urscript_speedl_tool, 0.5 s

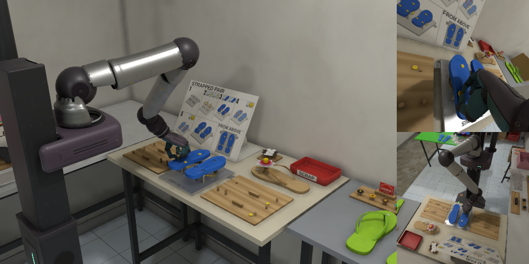R -102 744 1500, 0 100 0, 99 0 15, 2, tips 18 34 106, 18 57 108, 6 45 65, -10 42 59, -22 41 53. Base. Camera 800, -1 38 92, 100 3 0

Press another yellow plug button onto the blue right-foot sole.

speedl(in_tool([-0.001, -0.001, 0.008, 0.00, 0.00, 0.00]), a=5)
rq_move(255)
set_thumb([0.000, 0.000, 0.000])
set_index([0.000, 0.000, 0.000])
set_middle([0.000, 0.000, 0.000])
set_ring([0.000, 0.000, 0.000])
set_little([0.000, 0.000, 0.000])
set_base([0.000, 0.000, 0.000])
